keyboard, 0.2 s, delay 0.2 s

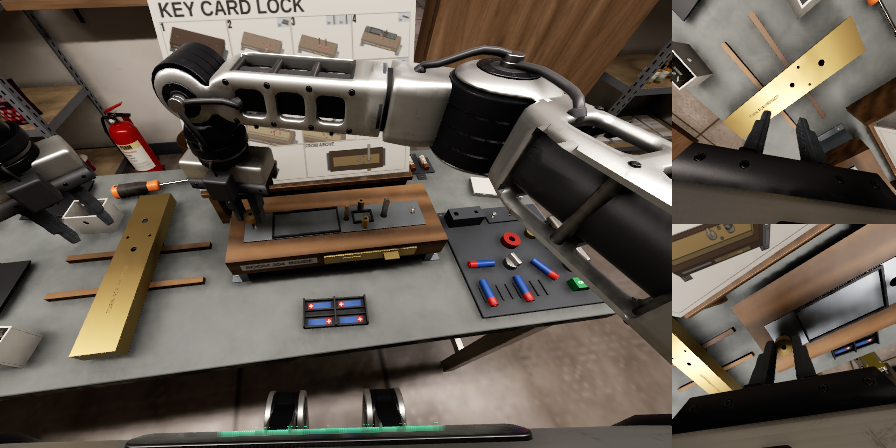R -143 339 279, 1 100 0, 99 -1 -14, 23. L -376 319 239, 0 100 0, 69 0 72, 36. Base. Head -1 53. Camera 467, 0 80 60, 100 0 0

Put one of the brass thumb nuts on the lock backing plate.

R> f1 s1 x23
